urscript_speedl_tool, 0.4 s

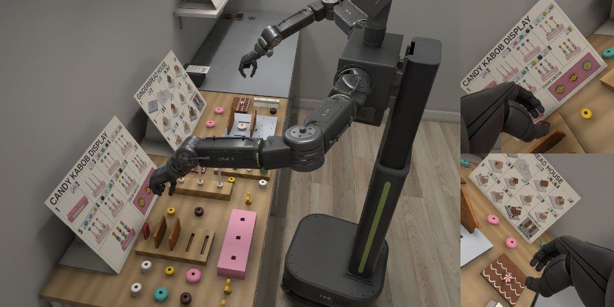R 72 806 1604, 0 100 0, -100 0 7, 17, tips 13 25 104, 20 54 105, 5 54 105, -8 34 56, -18 33 50. L -201 803 846, 0 100 2, 98 0 -21, 17, tips 12 -25 105, 20 -55 105, 5 -54 105, -8 -34 56, -18 -33 50. Base. Camera 969, -1 62 79, 100 1 0

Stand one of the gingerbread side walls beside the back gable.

speedl(in_tool([0.001, 0.001, 0.001, 0.00, 0.00, 0.00]), a=5) # right
rq_move(200) # right
set_thumb([0.000, 0.000, 0.000]) # right
set_index([0.000, 0.000, 0.000]) # right
set_middle([0.000, 0.000, 0.000]) # right
set_ring([0.000, 0.000, 0.000]) # right
set_little([0.000, 0.000, 0.000]) # right
speedl(in_tool([-0.091, -0.017, 0.143, -0.01, 0.01, -0.02]), a=5) # left
rq_move(200) # left
set_thumb([0.000, 0.000, 0.000]) # left
set_index([0.000, 0.000, 0.000]) # left
set_middle([0.000, 0.000, 0.000]) # left
set_ring([0.000, 0.000, 0.000]) # left
set_little([0.000, 0.000, 0.000]) # left
set_base([0.000, 0.000, 0.000])
